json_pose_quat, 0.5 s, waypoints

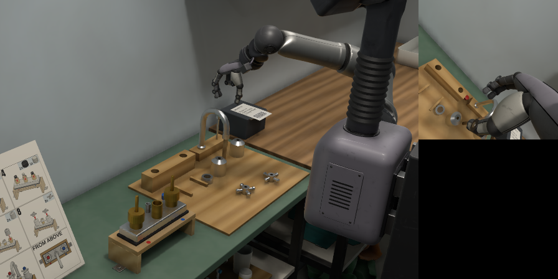R 470 -269 281, 0 0 -100, 99 -15 0, 47, tips 12 9 104, 20 69 105, 5 69 105, -8 34 55. Base. Camera -210 1127 928, 41 -79 -45, -87 -49 7
{"arm": {"position": [0.470, -0.269, 0.281], "rotation": [0.000, -0.759, -0.651, 0.000], "gripper": 0.047, "thumb": [0.012, 0.009, 0.104], "index": [0.020, 0.069, 0.105], "middle": [0.005, 0.069, 0.105], "ring": [-0.008, 0.034, 0.055]}, "base": [0.000, 0.000, 0.000]}

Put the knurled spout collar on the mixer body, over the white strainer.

{"arm": {"position": [0.507, -0.273, 0.089], "rotation": [0.000, -0.759, -0.651, 0.001], "gripper": 0.045, "thumb": [0.013, 0.010, 0.104], "index": [0.020, 0.068, 0.105], "middle": [0.005, 0.068, 0.105], "ring": [-0.009, 0.034, 0.055]}}
